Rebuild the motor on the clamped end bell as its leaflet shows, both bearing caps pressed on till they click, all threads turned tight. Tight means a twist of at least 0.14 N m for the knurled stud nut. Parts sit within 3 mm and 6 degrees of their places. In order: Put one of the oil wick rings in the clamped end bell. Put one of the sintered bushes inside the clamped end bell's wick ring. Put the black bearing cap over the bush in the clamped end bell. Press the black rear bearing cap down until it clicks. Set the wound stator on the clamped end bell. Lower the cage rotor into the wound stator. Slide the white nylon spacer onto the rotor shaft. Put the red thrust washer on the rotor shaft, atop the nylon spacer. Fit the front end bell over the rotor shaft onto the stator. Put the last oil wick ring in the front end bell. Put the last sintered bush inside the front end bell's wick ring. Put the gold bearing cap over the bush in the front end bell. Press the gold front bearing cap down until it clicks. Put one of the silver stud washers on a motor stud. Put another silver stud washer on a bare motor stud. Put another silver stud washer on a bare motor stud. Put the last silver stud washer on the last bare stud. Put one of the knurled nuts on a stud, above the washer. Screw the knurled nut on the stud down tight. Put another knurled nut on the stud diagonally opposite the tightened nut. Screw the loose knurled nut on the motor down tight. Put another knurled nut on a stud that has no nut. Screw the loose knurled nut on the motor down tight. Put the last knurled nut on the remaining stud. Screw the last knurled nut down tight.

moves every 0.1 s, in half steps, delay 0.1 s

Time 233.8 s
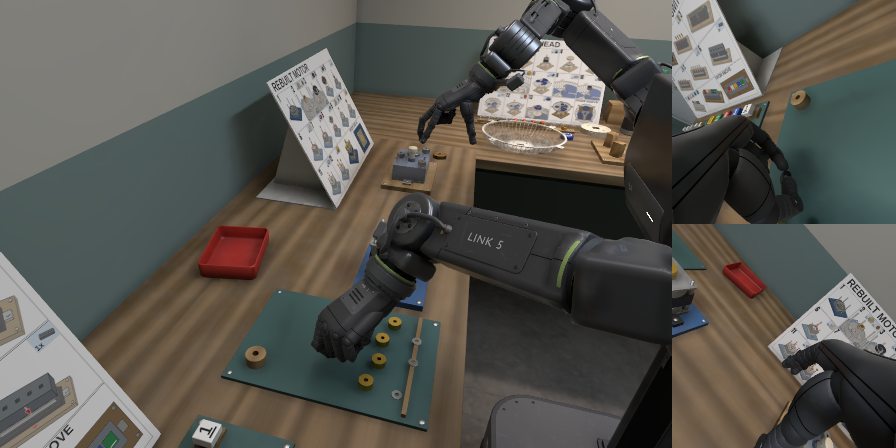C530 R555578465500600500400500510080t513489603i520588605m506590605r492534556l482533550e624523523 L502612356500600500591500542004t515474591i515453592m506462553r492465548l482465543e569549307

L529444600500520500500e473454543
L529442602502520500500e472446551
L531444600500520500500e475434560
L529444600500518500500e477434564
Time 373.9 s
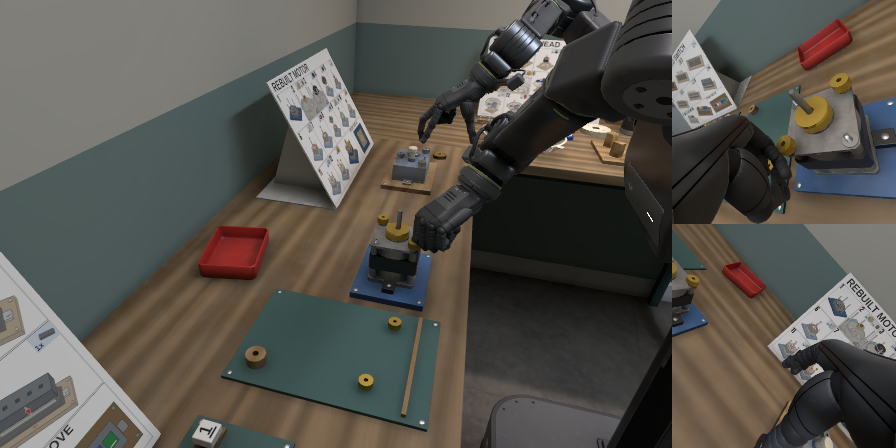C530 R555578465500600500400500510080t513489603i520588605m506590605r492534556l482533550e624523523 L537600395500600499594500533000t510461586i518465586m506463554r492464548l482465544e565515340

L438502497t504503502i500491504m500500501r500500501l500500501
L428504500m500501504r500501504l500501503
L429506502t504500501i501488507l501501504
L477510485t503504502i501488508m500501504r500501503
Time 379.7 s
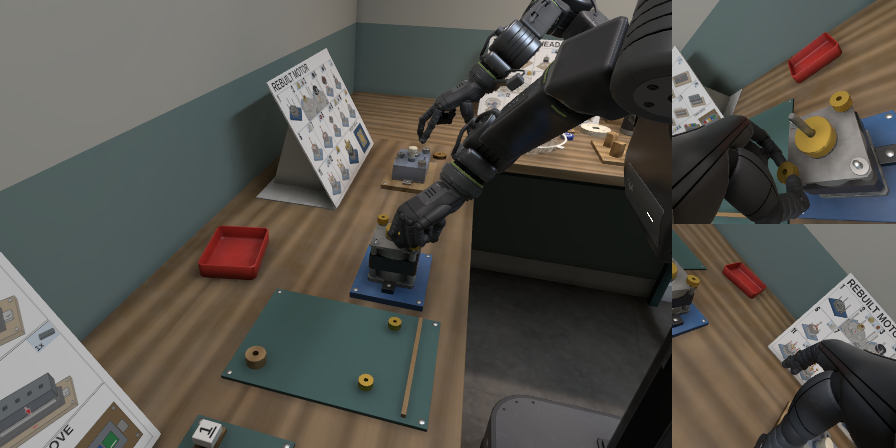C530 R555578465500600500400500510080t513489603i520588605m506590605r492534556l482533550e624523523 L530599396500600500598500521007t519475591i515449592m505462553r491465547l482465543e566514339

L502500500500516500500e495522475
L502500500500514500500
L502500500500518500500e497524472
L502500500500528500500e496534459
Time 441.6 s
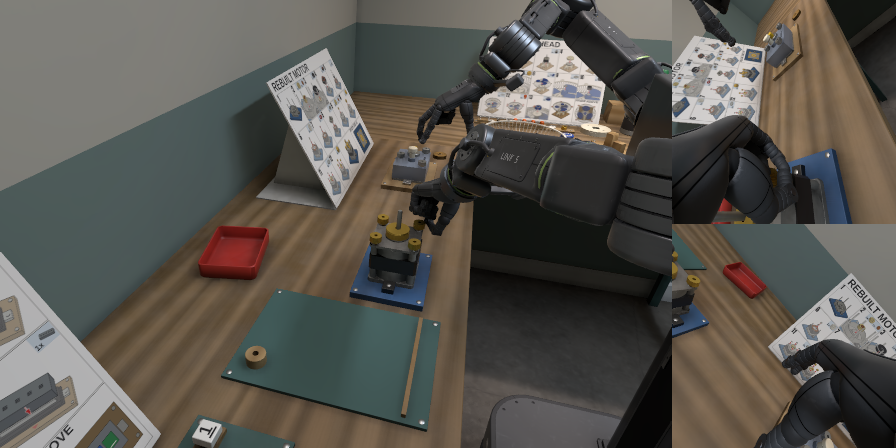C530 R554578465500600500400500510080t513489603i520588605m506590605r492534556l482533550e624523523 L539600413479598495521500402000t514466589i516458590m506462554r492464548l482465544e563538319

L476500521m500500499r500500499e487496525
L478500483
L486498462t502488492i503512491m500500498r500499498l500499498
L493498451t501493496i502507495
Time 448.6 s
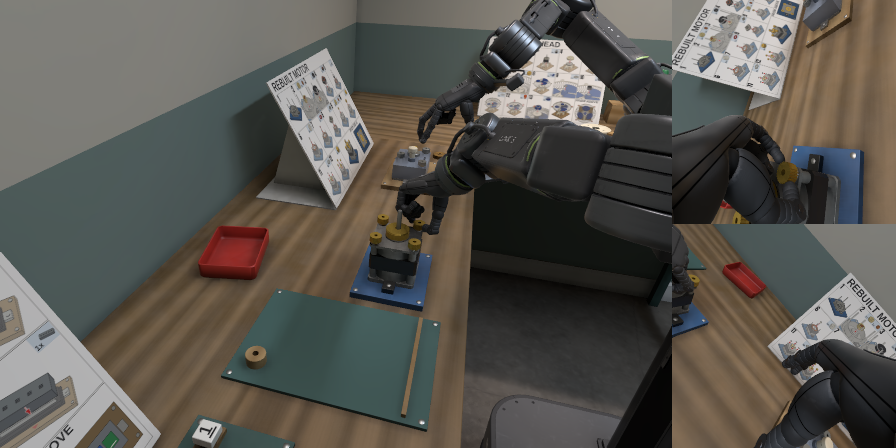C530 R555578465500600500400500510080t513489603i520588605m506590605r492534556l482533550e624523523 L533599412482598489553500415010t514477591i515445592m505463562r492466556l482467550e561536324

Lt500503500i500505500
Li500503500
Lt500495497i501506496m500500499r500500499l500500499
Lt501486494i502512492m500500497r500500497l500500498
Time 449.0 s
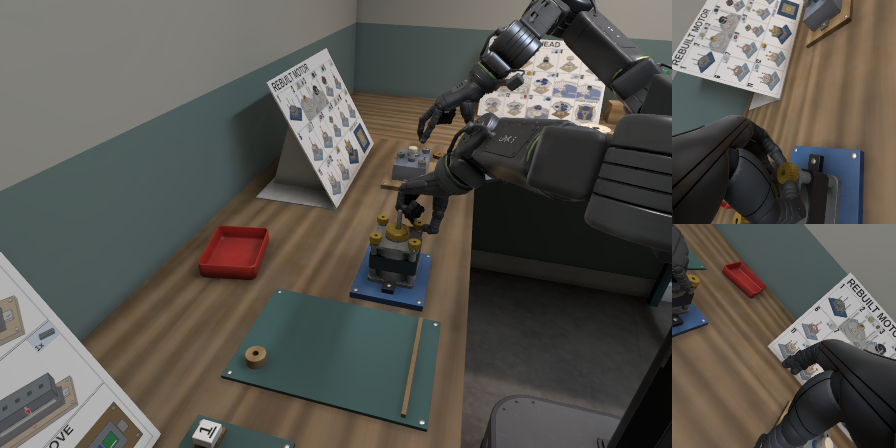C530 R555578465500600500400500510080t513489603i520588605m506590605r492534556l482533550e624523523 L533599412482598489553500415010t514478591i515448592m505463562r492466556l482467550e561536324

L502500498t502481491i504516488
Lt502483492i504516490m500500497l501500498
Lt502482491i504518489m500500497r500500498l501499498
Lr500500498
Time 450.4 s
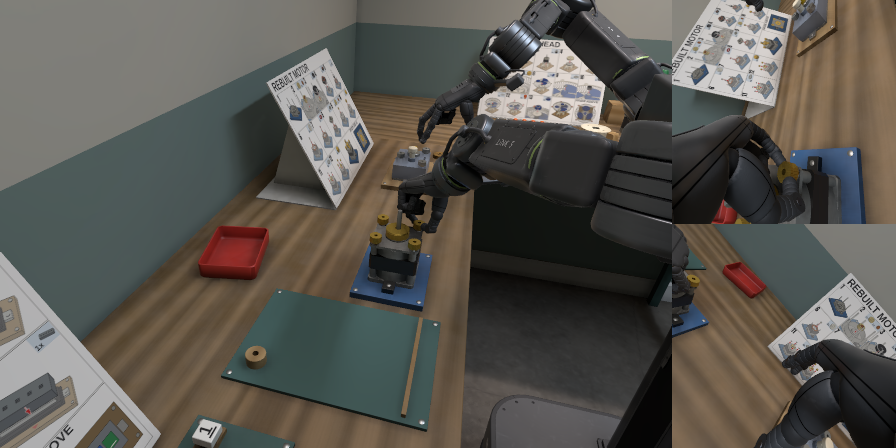C530 R555578465500600500400500510080t513489603i520588605m506590605r492534556l482533550e624523523 L533599412481598491541500409007t516475590i515449592m505462553r492465547l482466543e561536323

L502500502500540500500i504519487r499499499l500499499e505498490
L504500502500540500500
L504500502500540502500
L504500502500540502500
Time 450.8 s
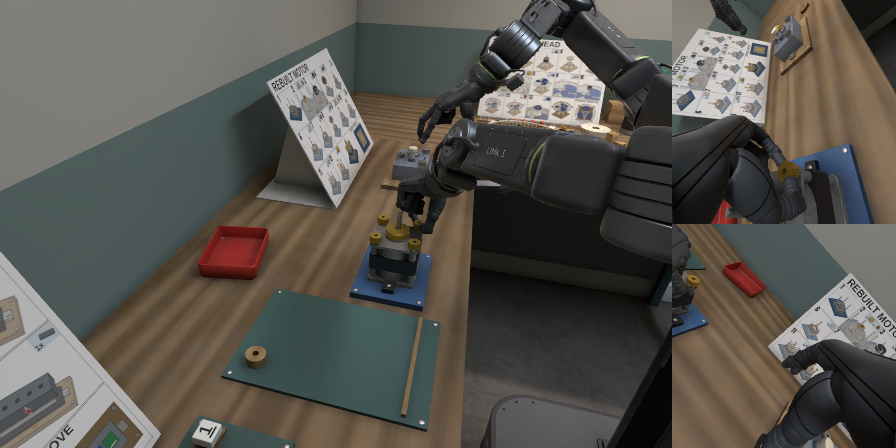C530 R555578465500600500400500510080t513489603i520588605m506590605r492534556l482533550e624523523 L533599412480598496520500402007t517475590i515449592m505462553r491464547l482465542e562536321

L504500502500540500500
L504500502500540500500
L504500500502540500500
L504502500502542500500
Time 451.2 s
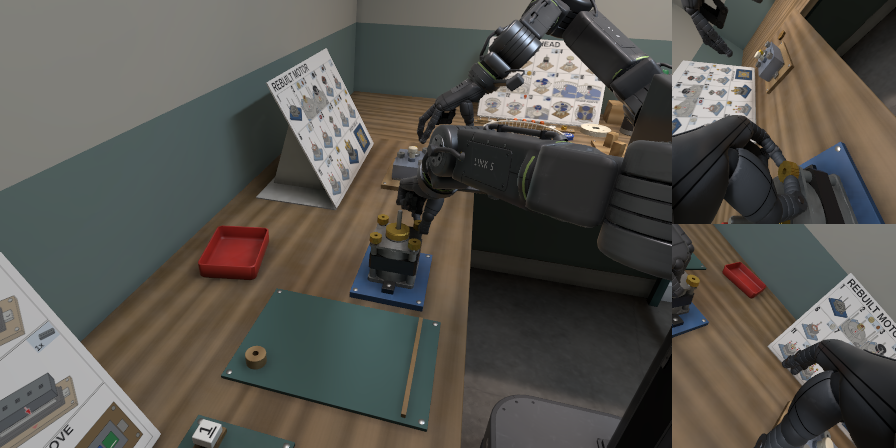C530 R554578465500600500400500510080t513489603i520588605m506590605r492534556l482533550e624523523 L533599412479598500499500400007t517475590i515449592m505462553r491464547l482465542e562539320

L506502501500540500500
L506502501500528500500t497483491
L506502501500516500500
hold
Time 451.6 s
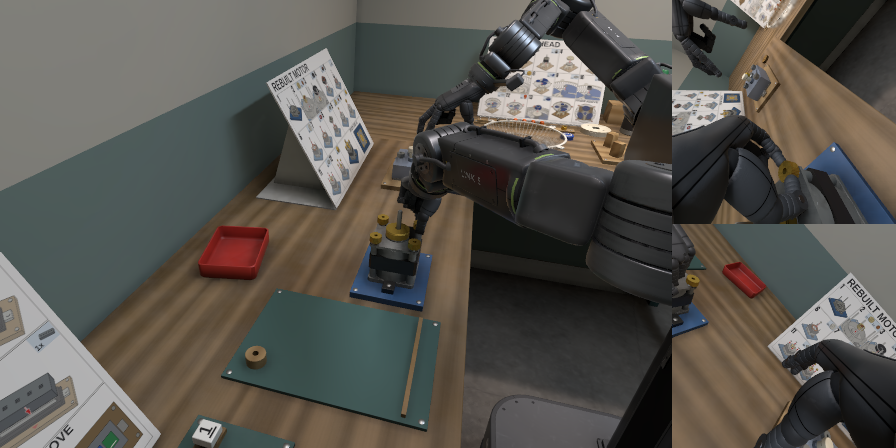C530 R554578465500600500400500510080t513489603i520588605m506590605r492534556l482533550e624523523 L533599413480598504480500402007t518475590i515449592m505462553r491464547l482465542e561543320

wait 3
L502498500500500500500
hold
hold
Lt496483491i504520485
Lt498490495i503513492
Lt499498499i500503499
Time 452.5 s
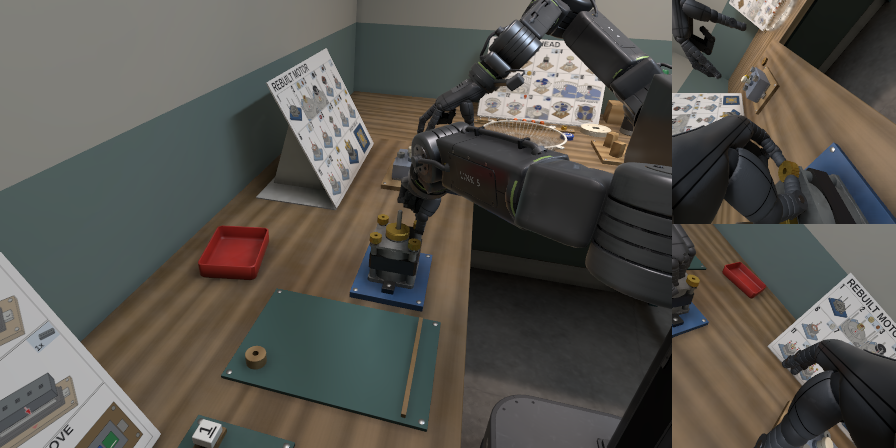C530 R555578465500600500400500510080t513489603i520588605m506590605r492534556l482533550e624523523 L533599413480598505479500402007t518475590i515449592m505462553r491464547l482465542e561543320

Lt500501500i499499500
Lt500502500
Lt500503500i500498499
L502500500i500498500
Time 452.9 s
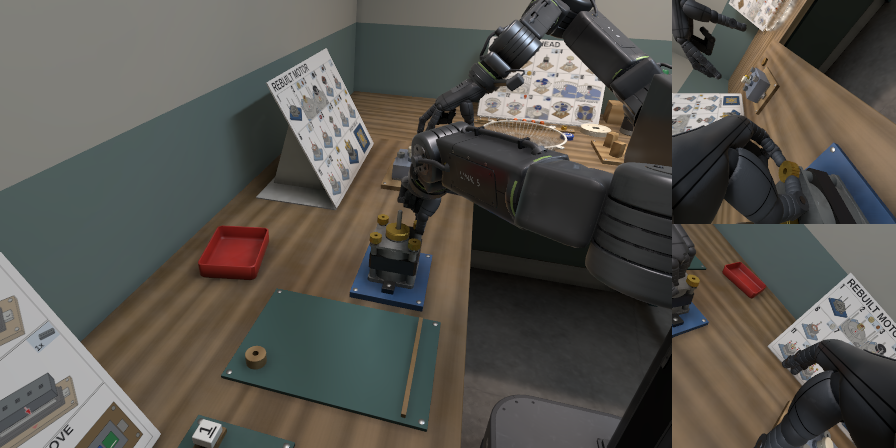C530 R555578465500600500400500510080t513489603i520588605m506590605r492534556l482533550e624523523 L533598413480598505479501402009t518476590i515447593m505462553r491464547l482465542e561543320

Lt498506500i499493499m500501503r500500501l500501502
Lt497503500m500500505r500501503
Lt497501500i500496499m500500505r500502506l501502505
Lt498499500m500500505r500501504l500501503
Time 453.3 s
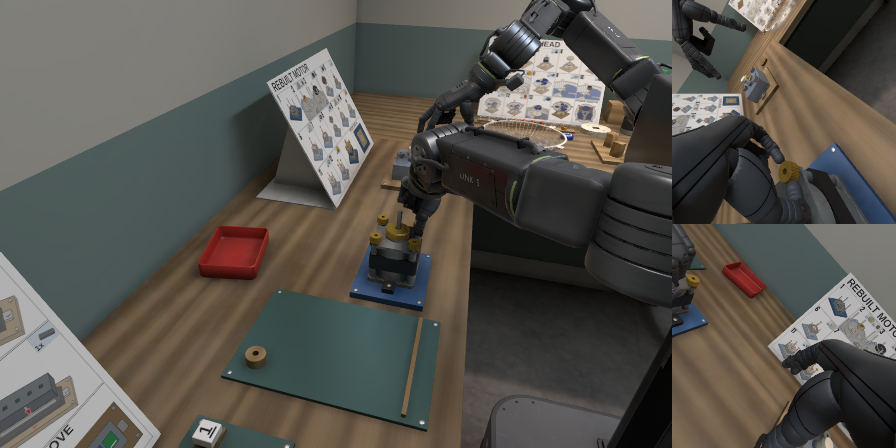C530 R555578465500600500400500510080t513489603i520588605m506590605r492534556l482533550e624523523 L533599413480598505478500402017t516481590i514441592m505463556r491465548l481466544e561543320

Lm500500504l501502503
Lt499500500m500501504r500500502l501501502
Ll501501502
hold
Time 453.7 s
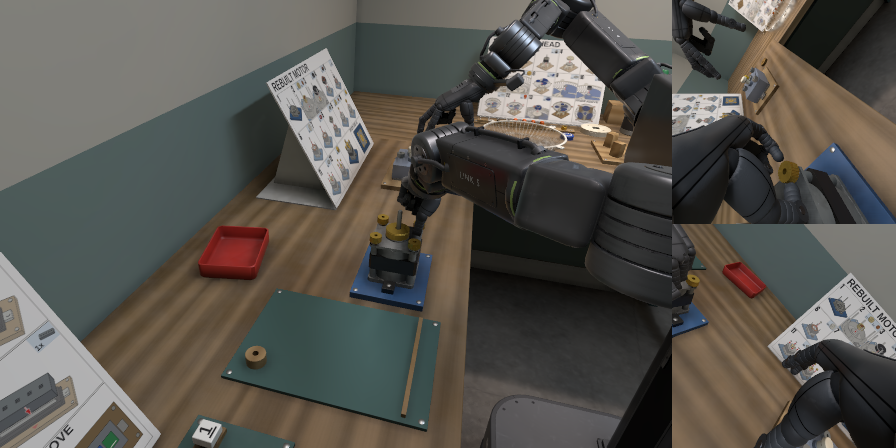C530 R555578465500600500400500510080t513489603i520588605m506590605r492534556l482533550e624523523 L533599413480598505478500402016t515480590i514441592m505463561r491466552l482468548e561543320

Lr500500502l500500501
Ll500500501
Lr500500502
L504494498
L504488496
L505480492500496500500
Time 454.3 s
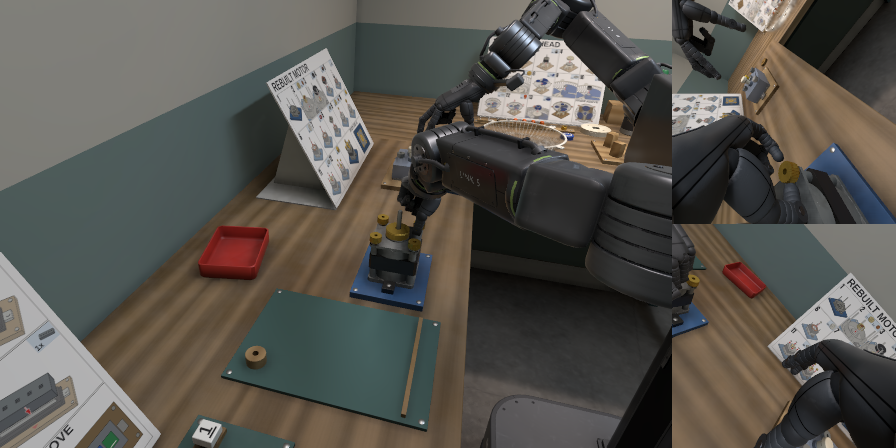C530 R555578465500600500400500510080t513489603i520588605m506590605r492534556l482533550e624523523 L533598413480598505479500402015t514480590i514441592m505464562r491466555l482468550e561543320

L506472485500488498500t499502500i499498500
L509466473500478496500t499508501i499493500
L511460457501466492500t498512502i498488502
L514462445503458490500t499513506i499486506
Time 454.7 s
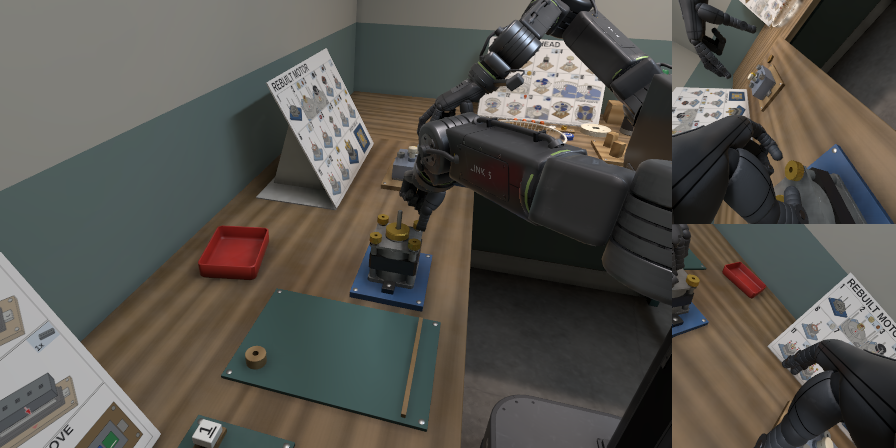C530 R555578465500600500400500510080t513489603i520588605m506590605r492534556l482533550e624523523 L534594410481598503486501401022t514484591i514437592m505464562r491466555l482468550e563542317

L513464439503454490500t499509505i499490506
L513468435503454490500e552496445
L513470433503454490500t500503502
L515474433503454490500
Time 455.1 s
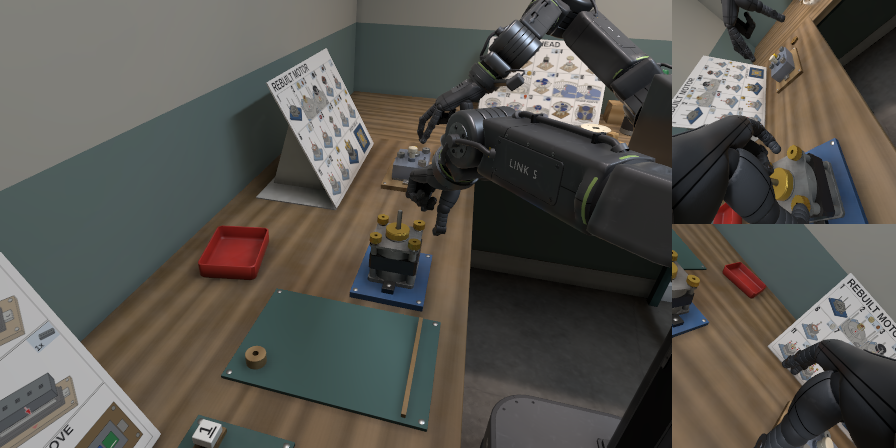C530 R555578465500600500400500510080t513489603i520588605m506590605r492534556l482533550e624523523 L536588399486599501512503401039t512496596i512424598m505464562r491466555l482468550e571541308

L515474433501454490500
L515474433501454490500
L515474433501454488500
L515474435501454488500
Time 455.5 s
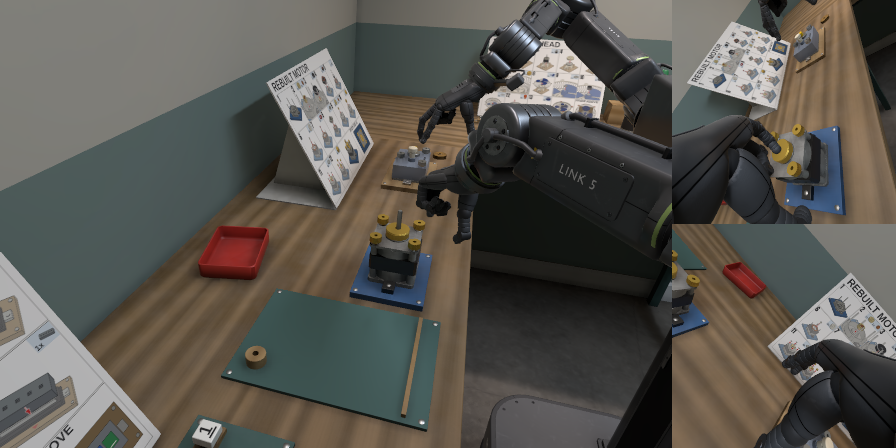C530 R555578465500600500400500510080t513489603i520588605m506590605r492534556l482533550e624523523 L538584388491600500538503407040t513497597i512425598m505464562r491466555l482468550e580543300

L513476439501454490500
L512480449501454490500
L508484461501456490500
L507490475501466492500
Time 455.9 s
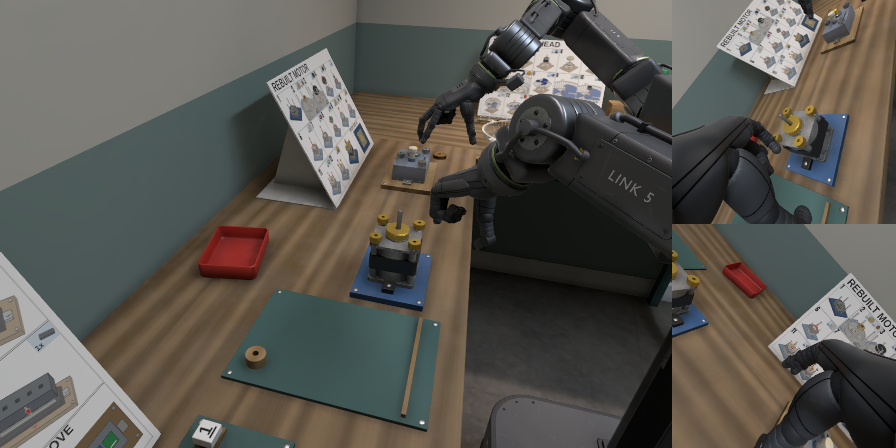C530 R555578465500600500400500510080t513489603i520588605m506590605r492534556l482533550e624523523 L541580378498600500563501423040t513497597i512425598m505464562r491466555l482468550e588548293

hold
hold
hold
hold
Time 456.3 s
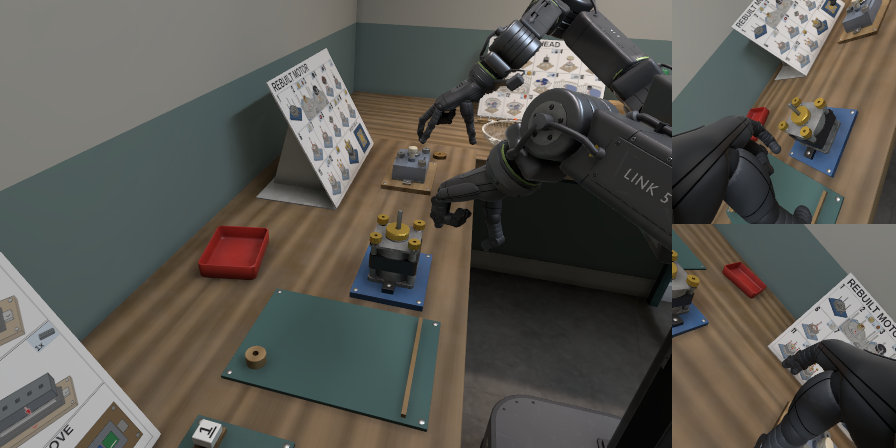C530 R555578465500600500400500510080t513489603i520588605m506590605r492534556l482533550e624523523 L541580376500600500570500428040t513497597i512425598m505464562r491466555l482468550e589549293

hold
hold
hold
hold
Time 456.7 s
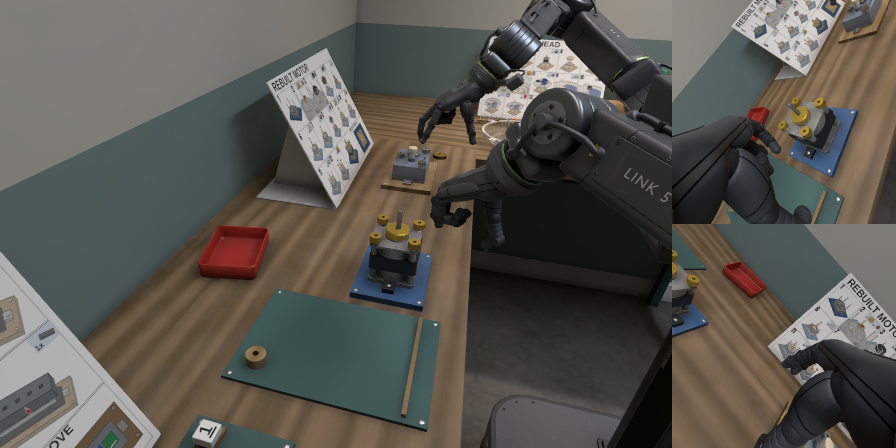C530 R555578465500600500400500510080t513489603i520588605m506590605r492534556l482533550e624523523 L541580376500600500570500428040t513497597i512425598m505464562r491466555l482468550e589549293

hold
hold
hold
hold
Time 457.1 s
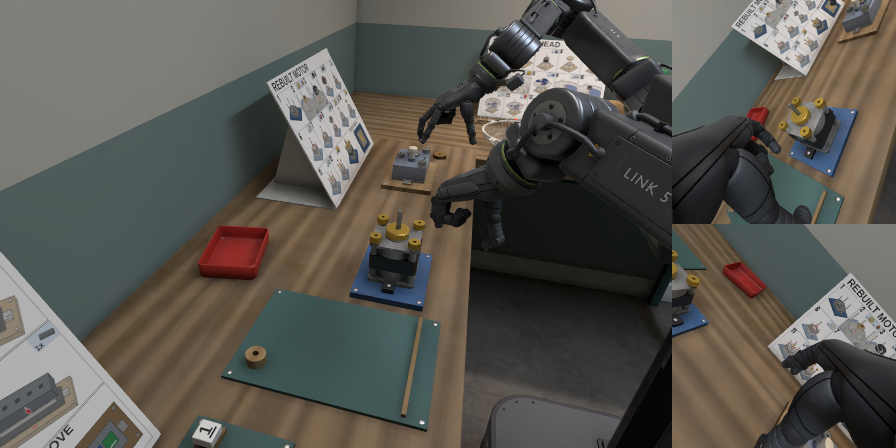C530 R555578465500600500400500510080t513489603i520588605m506590605r492534556l482533550e624523523 L541580376500600500570500428040t513497597i512425598m505464562r491466555l482468550e589549293

done
